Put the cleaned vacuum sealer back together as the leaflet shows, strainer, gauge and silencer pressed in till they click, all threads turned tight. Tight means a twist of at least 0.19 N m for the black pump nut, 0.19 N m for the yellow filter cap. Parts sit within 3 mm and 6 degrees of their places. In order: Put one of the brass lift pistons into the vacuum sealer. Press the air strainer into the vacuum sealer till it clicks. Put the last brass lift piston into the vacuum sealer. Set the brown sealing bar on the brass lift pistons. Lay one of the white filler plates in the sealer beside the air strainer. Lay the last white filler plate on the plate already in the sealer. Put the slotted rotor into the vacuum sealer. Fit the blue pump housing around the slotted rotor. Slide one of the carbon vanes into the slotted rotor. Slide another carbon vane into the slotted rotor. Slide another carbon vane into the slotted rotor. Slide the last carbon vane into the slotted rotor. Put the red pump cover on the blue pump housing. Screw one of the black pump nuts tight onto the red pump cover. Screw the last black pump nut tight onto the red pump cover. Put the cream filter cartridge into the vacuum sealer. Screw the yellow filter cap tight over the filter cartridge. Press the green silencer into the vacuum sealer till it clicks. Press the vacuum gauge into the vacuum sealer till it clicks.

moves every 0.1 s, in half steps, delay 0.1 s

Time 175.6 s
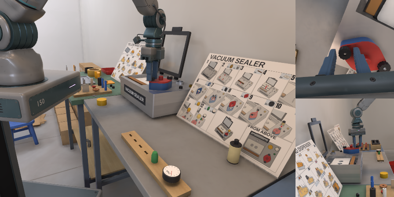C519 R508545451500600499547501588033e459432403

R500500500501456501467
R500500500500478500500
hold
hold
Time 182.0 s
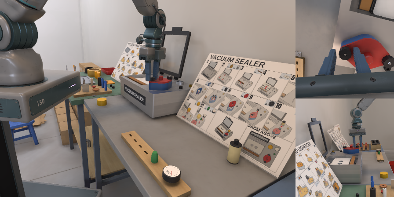C519 R507546451500600499562501579033e459432403

R500500500501432499500
R499500499500456500467
R500500500500478500500
hold
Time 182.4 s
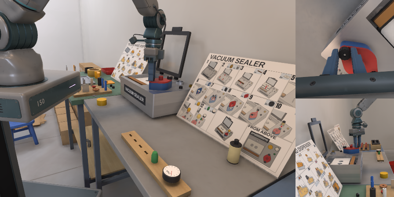C519 R507546451500600499522501598023e461435399

hold
R500500497500506500500
R500500497500528500500
R500500497500556500500
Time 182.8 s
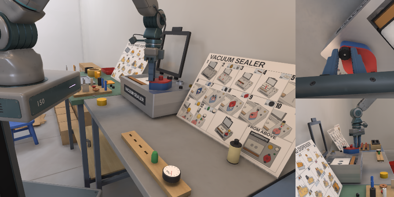C519 R507546451500600499523501597023e461435398

R499500499500586500500
R499500499500606500500
R500500497500614500500
R500500497499616501500
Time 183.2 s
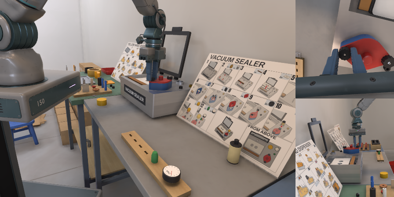C519 R507546451500600500576500565023e459432404

R500500497499616501500
R500500497499616501500
R500500497499616501500
R500500497499614501500
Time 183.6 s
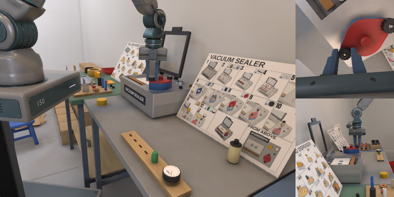C519 R507546451500600501599500487023e455428412

R500500497499614501500
R500500497499616501500
R500500497499616501500
R500500497499614501500
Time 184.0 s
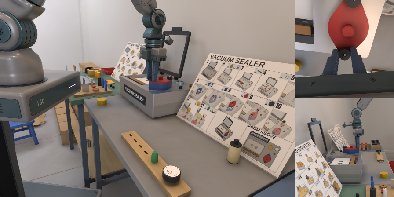C519 R507546451501600501558500418023e452426419

R500500497499614501500
R500500497499614501500
R500500497500614500500e490498528
R500500497500614500500
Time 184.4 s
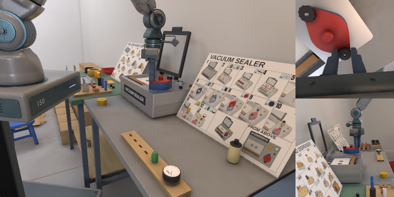C519 R507546451500600500479501402023e450425427

R500500497500614500500
R500500497500612500500
R501500499500612500500
R500500497499614501500
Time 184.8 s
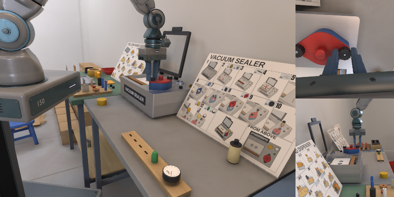C519 R507546451501600501414501449023e448425433

R500500497499614501500
R500500497499612501500
R501500499497604500500
R501500499497592500500
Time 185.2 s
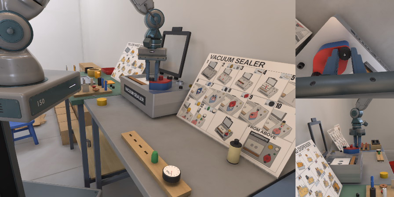C519 R507546451500600500404500528023e445425441

R501500499500568500500
R501500499500544500500
R501500499500522500500
hold
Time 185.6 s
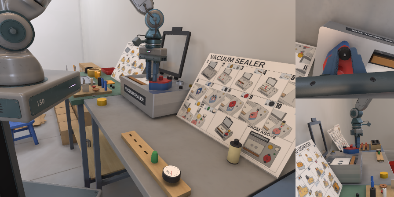C519 R507546451500600500425500566023e444426446

hold
R501500499500498500510
R501500499500494500500
R500500500500472500500
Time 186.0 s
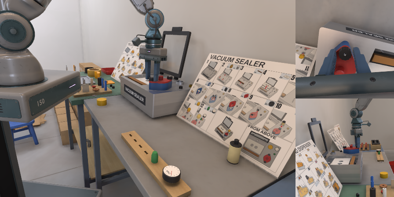C519 R507546451500600500426500567033e444427446

R500500500501444499500
R500500500501416499500
R499500499500396500500
R499500501500388500500
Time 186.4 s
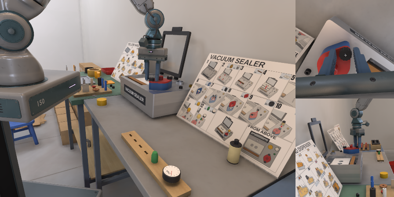C519 R507546451501600500404501527033e445426443

R500500500500388500500
R500500500500388500500
R500498500500388500500
R500498500501388501500
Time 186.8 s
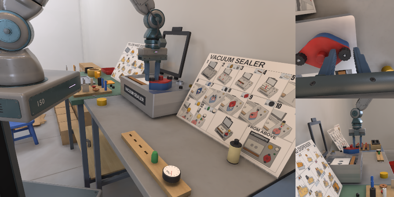C519 R507546451501600500415501447033e447425436

R500500500501386501500
R500500500500386500500
R500500500500388500500
R499500499500388500500
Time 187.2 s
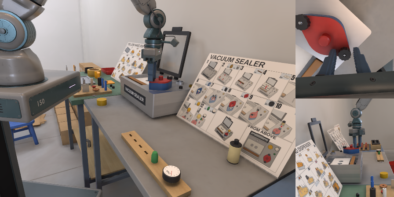C519 R507546451500600500481500402033e450425429

R499500499500388500500e515506460
R499500499500388500500
R500500500501388501500
R500500500501388501500
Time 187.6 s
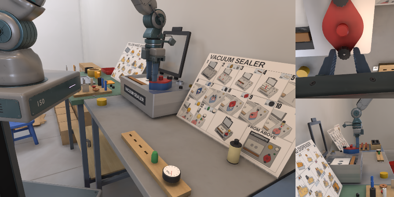C519 R507546451500600500559500419033e452426421

R500500500500388500500
R500500500500388500500
R500502500500388500500
R500500500501386499500
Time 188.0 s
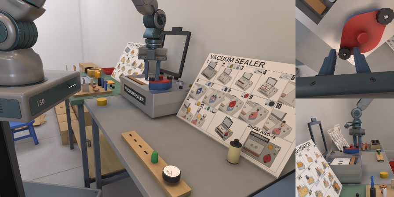C519 R508546451500600499599500488033e455428413

R499500499501386501500
R500500500500388500500
R500500500500390500500
R500500500500396500500
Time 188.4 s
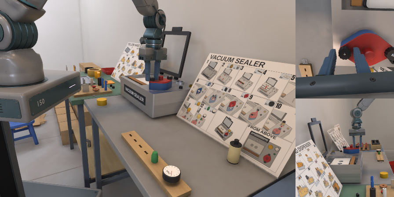C519 R507546451500600499576501565033e458431406

R501500499500408500500
R501500499500432500500
R499500501501456501467
R499500501500480500500
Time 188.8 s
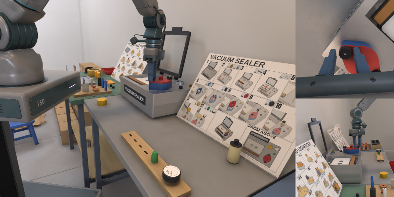C519 R508546451500600499526501596030e461434400

R500500497500494500500
hold
R500500497500506500500
R499500499500528500500
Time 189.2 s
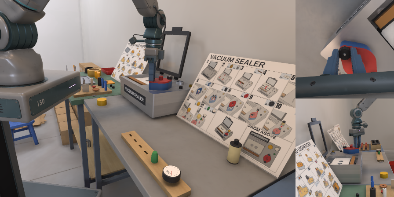C519 R508546451500600499521501598022e461435399

R499500499500556500500
R499500499500584500500
R499500499500604500500
R499500499500614500500
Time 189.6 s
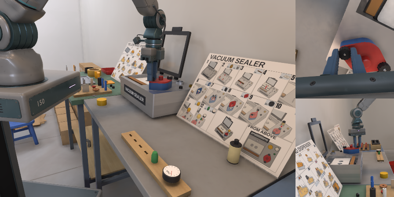C519 R508546451500600500562500579022e460433402

R499500499497614500500
R499500499497614500500
R499500499499614501500
R499500499500614500500
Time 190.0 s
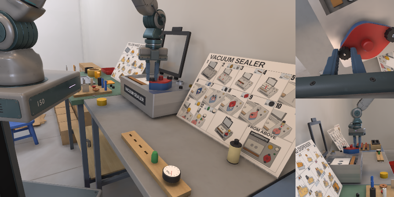C519 R507546451500600500600500507022e456429410

R500500500499612501500
R501500499499612501500
R501500499500612500500e490494528
R501500499500612500500
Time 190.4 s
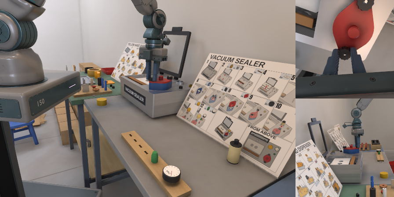C519 R507546451500600500573500432022e453427418

R501500499500614500500
R501500499500614500500
R501500499500612500500
R501500499500612500500
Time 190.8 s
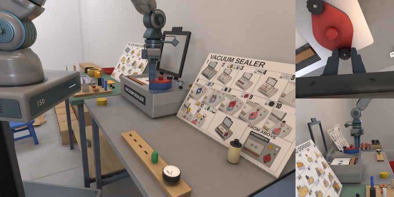C519 R507546451500600501499501400022e451425425

R501500499499612501500
R501500499499612501500
R501500499499614501500
R501500499497614500500
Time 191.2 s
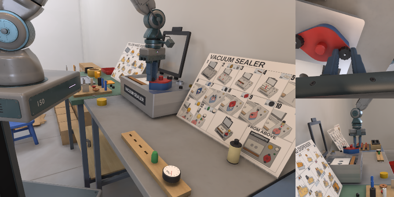C519 R507546452500600501426501432022e448425432

R500500497497612500500
R500500497499612501500
R500500497500610500500
R500500497499604501500
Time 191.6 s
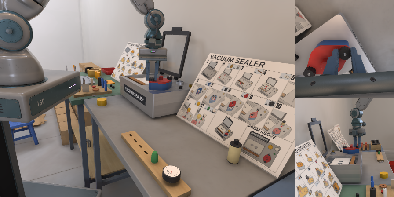C519 R507546452501600501400501508022e446425439

R500500497499592501500
R500500497499568501500
R500500497499544501500
R500500497497522500500
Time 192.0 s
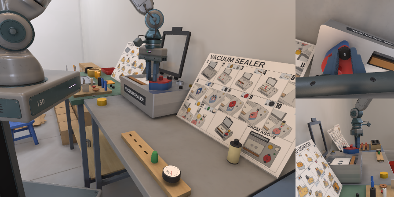C519 R507546452501600500422500562022e444426445

hold
hold
R500500497500498500511
R500500497497494500500
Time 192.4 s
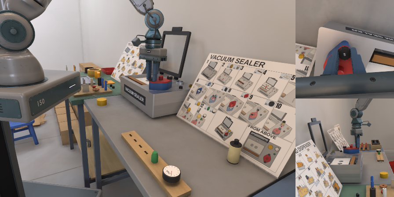C519 R507546452501600500426500567025e444427446

R500500497497470500500
R499500501500440500500
R500500500500412500500
R500500500500392500500
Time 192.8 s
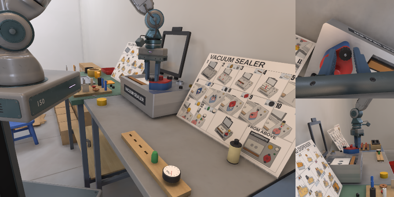C519 R507546451501600500410501543033e444426445

R500500500500384500500
R500500500500382500500
R500500500500382500500e515496457
R499500501501382501500
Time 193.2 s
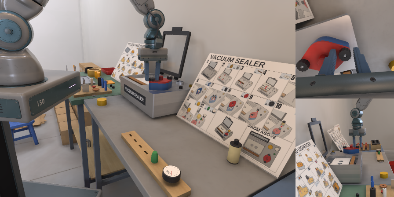C519 R507546451501600500408501461033e446425437

R500500500501382501500
R500500500500382500500
R500500500500382500500
R499500499500382500500
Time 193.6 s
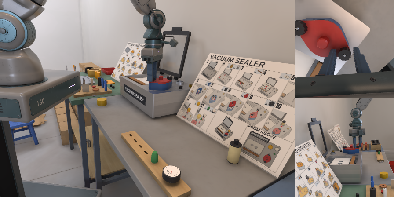C519 R507546451501600500470500405033e450425429

R500500500501382501500
R500500500501382501500
R500500500500384500500
R499500499500384500500
